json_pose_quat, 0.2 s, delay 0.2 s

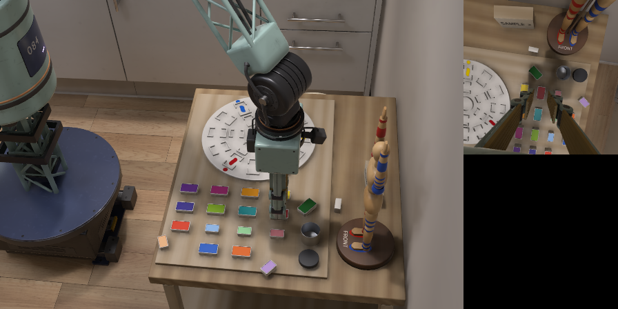R 824 -416 65, -1 1 -100, 0 -100 -1, 38. Camera 903 -1215 1129, -14 65 -75, 99 14 -6
{"arm": {"position": [0.824, -0.416, 0.065], "rotation": [0.004, -1.000, -0.002, 0.006], "gripper": 0.038}}

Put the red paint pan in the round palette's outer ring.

{"arm": {"position": [0.825, -0.417, 0.055], "rotation": [0.001, -1.000, -0.001, -0.001]}}
